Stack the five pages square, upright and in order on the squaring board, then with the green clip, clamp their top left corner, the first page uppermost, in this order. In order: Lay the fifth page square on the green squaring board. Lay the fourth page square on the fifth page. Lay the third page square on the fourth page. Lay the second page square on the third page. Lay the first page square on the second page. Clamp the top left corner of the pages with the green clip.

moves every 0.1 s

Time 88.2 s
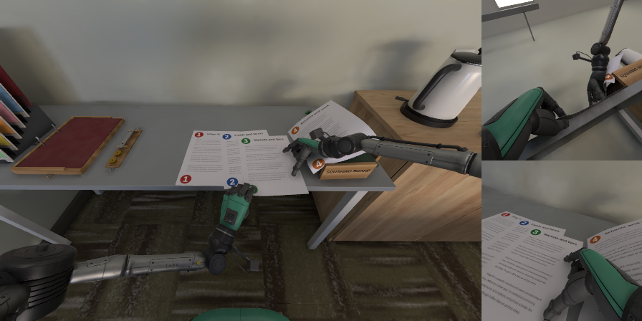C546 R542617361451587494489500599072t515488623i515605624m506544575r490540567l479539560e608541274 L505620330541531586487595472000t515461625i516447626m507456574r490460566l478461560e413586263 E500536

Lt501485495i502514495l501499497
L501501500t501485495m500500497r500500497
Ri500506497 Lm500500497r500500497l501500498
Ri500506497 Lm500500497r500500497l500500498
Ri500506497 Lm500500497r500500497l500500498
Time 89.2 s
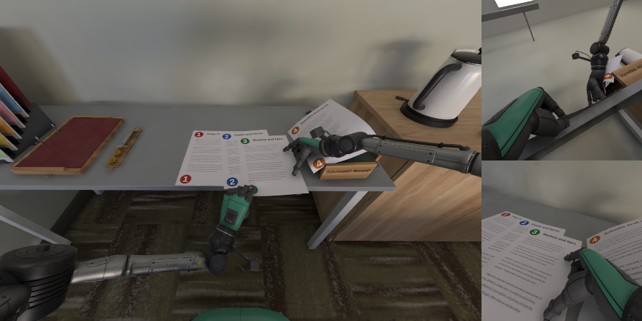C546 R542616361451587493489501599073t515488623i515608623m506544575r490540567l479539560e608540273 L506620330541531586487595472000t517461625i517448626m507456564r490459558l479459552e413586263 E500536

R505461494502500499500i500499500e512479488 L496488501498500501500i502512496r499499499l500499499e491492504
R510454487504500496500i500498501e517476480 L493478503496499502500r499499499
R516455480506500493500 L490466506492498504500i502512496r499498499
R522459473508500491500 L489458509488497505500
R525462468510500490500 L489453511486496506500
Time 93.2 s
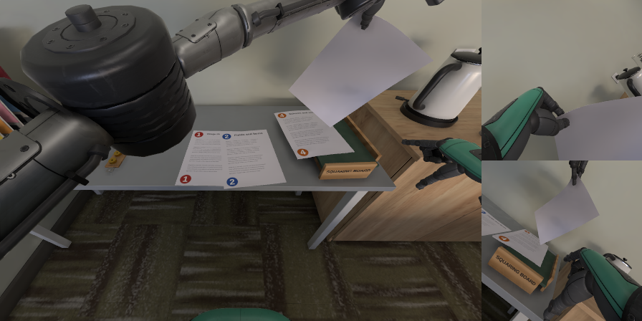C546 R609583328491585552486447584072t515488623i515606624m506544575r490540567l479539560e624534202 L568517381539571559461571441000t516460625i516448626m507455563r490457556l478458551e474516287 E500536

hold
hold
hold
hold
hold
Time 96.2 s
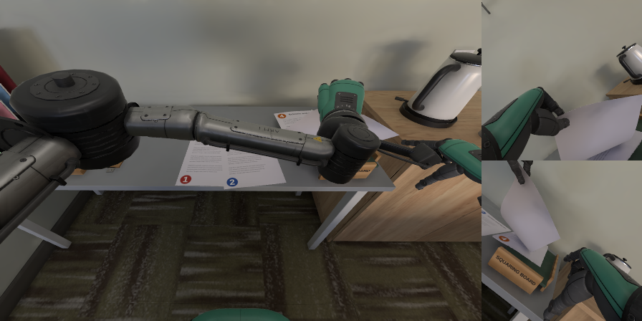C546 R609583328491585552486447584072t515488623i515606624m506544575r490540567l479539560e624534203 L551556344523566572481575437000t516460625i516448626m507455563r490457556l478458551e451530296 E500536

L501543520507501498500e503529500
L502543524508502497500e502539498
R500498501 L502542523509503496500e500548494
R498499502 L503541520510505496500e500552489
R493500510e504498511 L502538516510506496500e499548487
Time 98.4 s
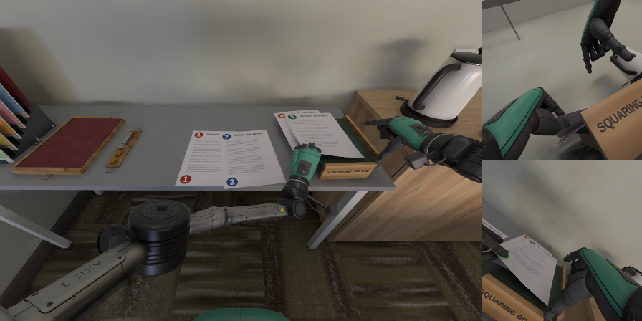C546 R594584350492585552486447584072t515488623i515606624m506544575r490540567l479539560e627536227 L556601359538531587487595472000t516461626i517449625m507455563r490457556l478458551e464576278 E500536

hold
L500500499
hold
R500500501
R496501511 Lt500492497i501505498m500501502r500501502l500501501
R492503523 L499499500t499502499i499495500m500501506r501503503l501503503
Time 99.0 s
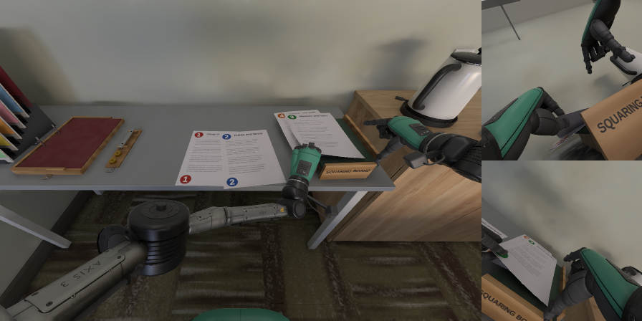C546 R595584351492585552486447584072t515488623i515606624m506544575r490540567l479539560e627536229 L556601359538531587487595472000t516461626i517449625m507455563r490457556l478458551e463576278 E500536

R486505537e495489544 Lt499509499i498487501m500502508r500502508l501502507e498505498
R483506547501500500500 L499498501t499509499i498484501m500501508r500501505l501501505
R479508550 Li498486500m499500507r500500503l500500503
R481507549 L500497500t500503500i500495499m500500503r500500502l500500502
R486513536 L498498495m500500501r500500502
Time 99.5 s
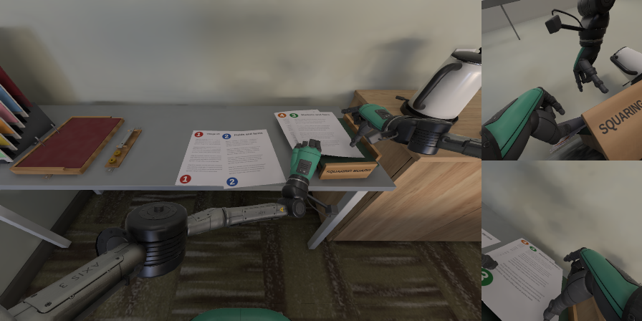C546 R586587374491585552486447584072t515488623i515606624m506544575r490540567l479539560e621533253 L556600358538531587487595471011t515471625i515434626m506457575r490460563l478461558e463577278 E500536

R492519522 L495498488r500500502l500500502
R497519509501500500500 L490499479r500500502e478515494
R499516502 L486498473e473519490
R500509499 L478497473l501500500
L471496477
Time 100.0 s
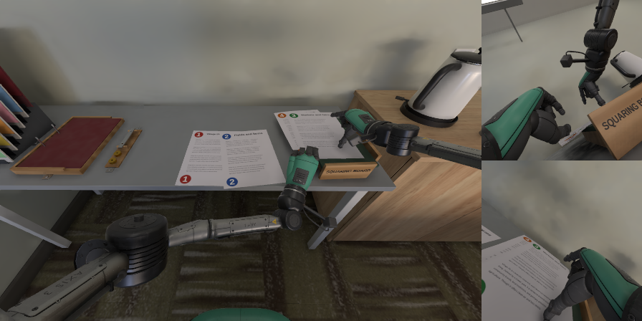C546 R584596380491585553486447583072t515488623i515606624m506544575r490540567l479539560e617539260 L551599349538532587487595471010t515471625i515435625m506457575r490460566l478461560e451583275 E500536

R500500500500500500500 L460498483
L452498488
L453498493
L462498495e464495498
L478499497
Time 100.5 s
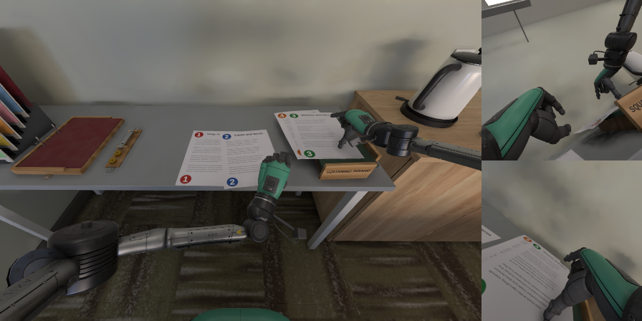C546 R584596380491585553486447583072t515488623i515606624m506544575r490540567l479539560e618539260 L529598342538532587487595471010t515471625i515435625m506457575r490460566l479461560e428584273 E500536

hold
hold
hold
R501500497
R503501494
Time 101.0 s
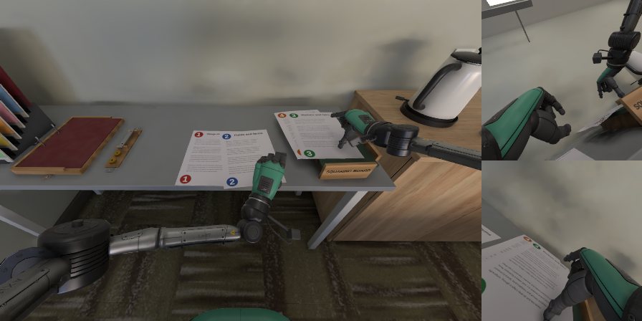C546 R584596380491585553486447583072t515488623i515606624m506544575r490540567l479539560e618539259 L527598341538531587487595471010t515471625i515435625m506457575r490460566l479461560e426583273 E500536

R507501490
R510501488
R512500490
R512500494
R511500497
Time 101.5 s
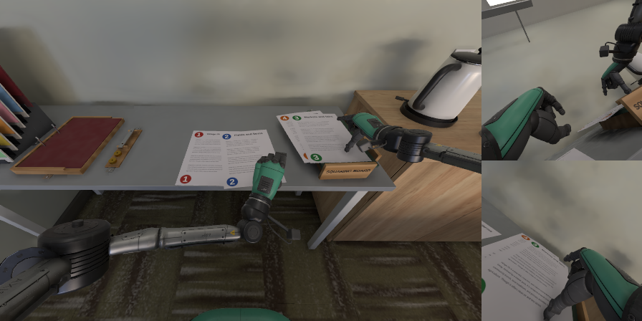C546 R589596375491585553486447583071t516489623i515606624m506544575r490540567l479539560e620539255 L527598341538531587487595471010t515471625i515435625m506457575r490460566l479461560e426583273 E500536

R510500498
R507500496t499498499
R502500493
R500500491
R500500491
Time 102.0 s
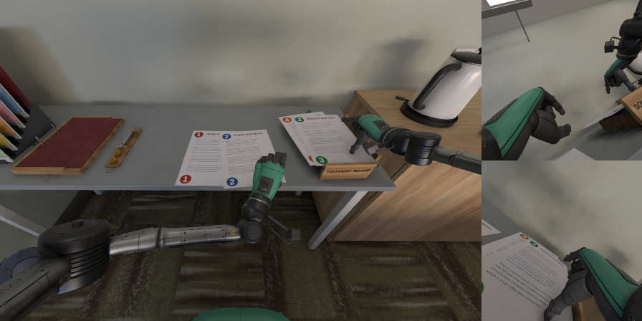C546 R591596372491585553486447583071t515488623i515606624m506544575r490540567l479539560e622539252 L527598341538531587487595471010t515471625i515435625m506457575r490460566l479461560e426583273 E500536

R503500494t500498499
R505500498t500496498
R506498501
R504495501
R502490501
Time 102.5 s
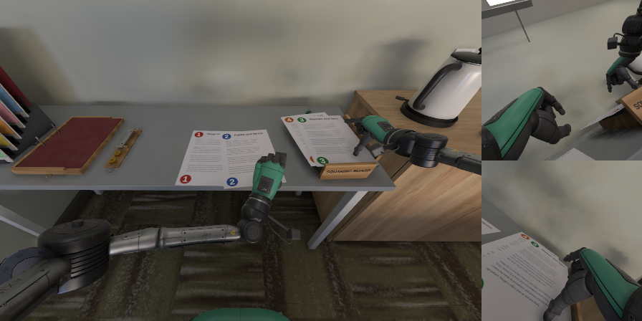C546 R593596371491585552486447583075t515485621i515606624m506544575r490540567l479539560e622539250 L527598341538531587487595471010t515471625i515435625m506457575r490460566l479461560e426583273 E500536

R500487500t500501501
R499491500t500503502
hold
hold
hold
R500499500
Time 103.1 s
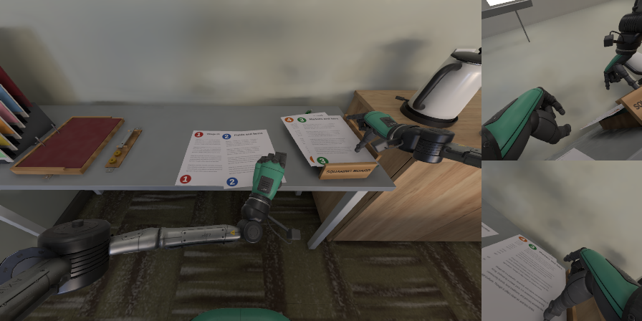C546 R593593371491585553486447583072t515488623i515606624m506544575r490540567l479539560e622537250 L527598341538531587487595471010t515471625i515435625m506457575r490460566l479461560e426583273 E500536

hold
Re500506499
Re501509495
Re501510495
R500500500e500511496
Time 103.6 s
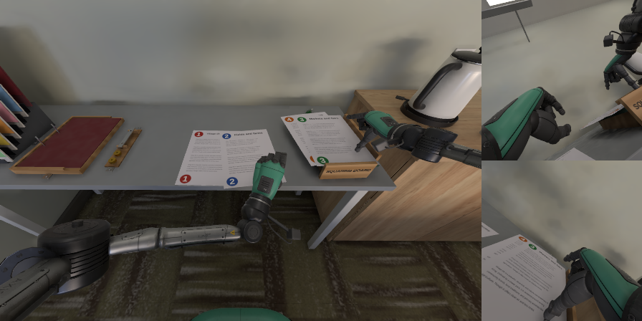C546 R593592371491585553486447583072t515488623i515606624m506544575r490540567l479539560e623539249 L527598341538532587487595471010t515471625i515435625m506457575r490460566l479461560e426583273 E500536

Re500511496
Re500509496
Re499512498
Re499512496
R500501499e499513496
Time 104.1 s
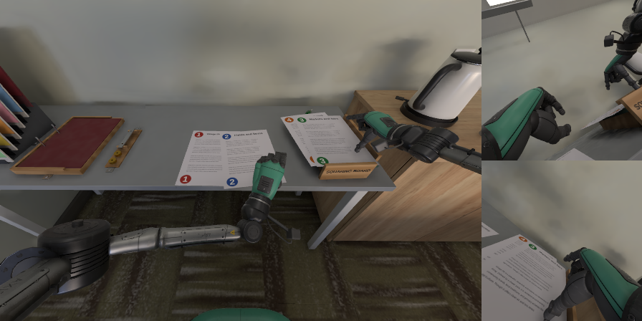C546 R593592372491585553486447583072t515488623i515606624m506544575r490540567l479539560e622545247 L527598341538531587487595471010t515471625i515435625m506457575r490460566l479461560e426583273 E500536

R500500499500500500500e499513496
Re498513497
hold
hold
hold
hold
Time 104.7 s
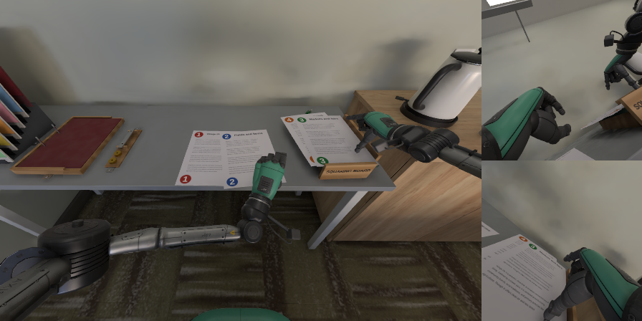C546 R593592371491585553486447583072t515488623i515606624m506544575r490540567l479539560e622550246 L527598341538531587487595471010t515471625i515435625m506457575r490460566l479461560e426583273 E500536

R491495503497500500500
R481490506493500499500
R467487510488499498500
R456489512485498497500
R450496514484498497500
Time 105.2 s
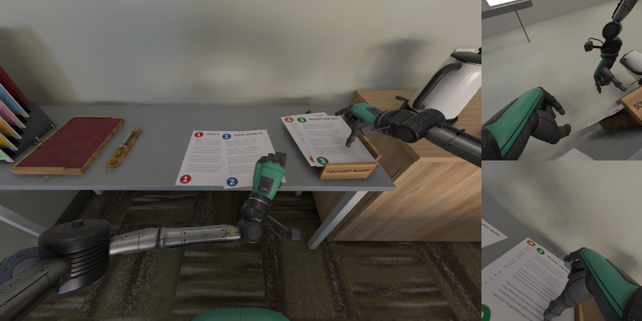C546 R584589374492590542485457589072t515488623i515606624m506544575r490540567l479539560e618550254 L527598341538531587487595471010t515471625i515435625m506457575r490460566l479461560e426583273 E500536

R449505514484499497500
R448510514484499497500
R448510515484499497500
R449511515485499497500
R451512514486498497500
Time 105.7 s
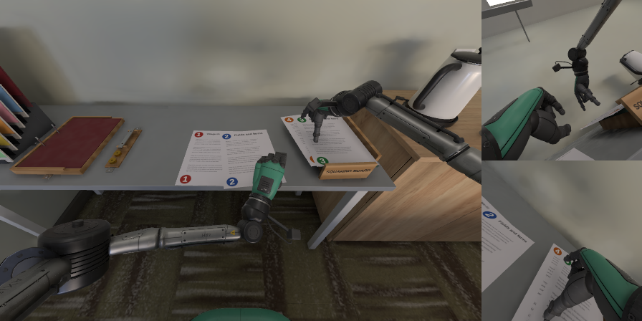C546 R555594381497599512480488597072t515488623i515606624m506544575r490540567l479539560e600554276 L527598341538531587487595471010t515471625i515435625m506457575r490460566l479461560e426583273 E500536

R459517510489499497500
R470522506492499498500
R484526502
R493526501
R499522500
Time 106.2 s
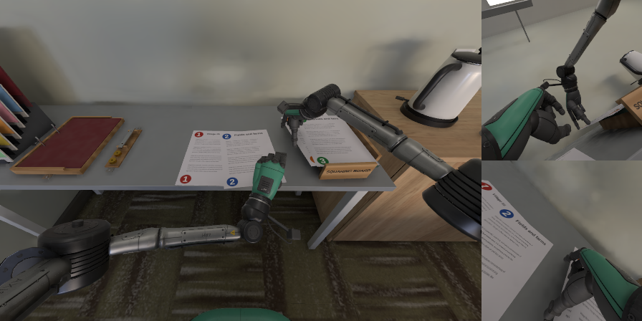C546 R542605383500600500478500598072t515488623i515606624m506544575r490540567l479539560e587557285 L527598341538532587487595471010t515471625i515435625m506457575r490460566l479461560e426583273 E500536

R500516499
R500507500
hold
hold
hold
R504499500
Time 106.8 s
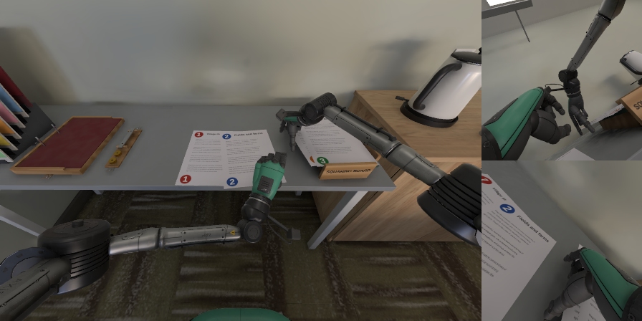C546 R542609383500600500479500598072t515488623i515606624m506544575r490540567l479539560e586559284 L527598341538531587487595471010t515471625i515435625m506457575r490460566l479461560e426583273 E500536

R508500500500501500500
R511500500500502500500e505496499
R511500500500503500500
R511498501500504500500
R510500500500504500500
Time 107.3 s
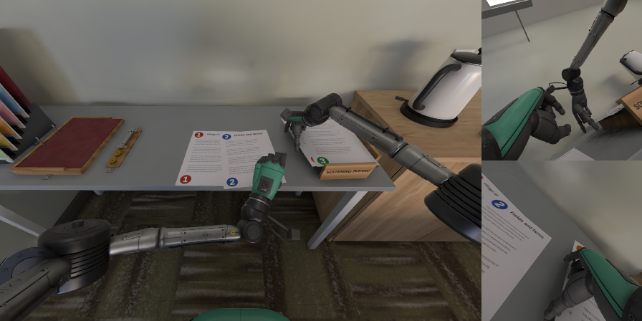C546 R547609384500600500482500598072t515488623i515606624m506544575r490540567l479539560e588558284 L527598341538531587487595471010t515471625i515435625m506457575r490460566l479461560e426583273 E500536

R510500500500504500500
R510500499500505499500
R509499499500505499500
R509499499500505500500
R509499499500504500500
